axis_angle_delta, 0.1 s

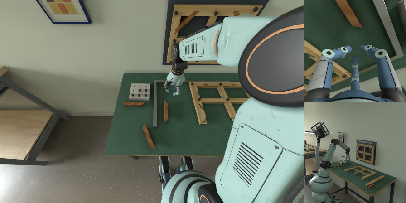R 449 88 73, -2 -2 -100, 93 37 -3, 24, tips 0 -20 147, 17 10 147, -17 10 147. Base. Camera 49 211 560, 55 1 -83, 1 -100 0

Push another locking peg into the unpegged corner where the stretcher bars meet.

position: 0.2 6.5 0.0; rotation: 0.06 -0.12 -0.99 8.6; gripper: 2.4; index: 0.0 0.0 0.0; middle: 0.0 0.0 0.0
base: 0.0 0.0 0.0
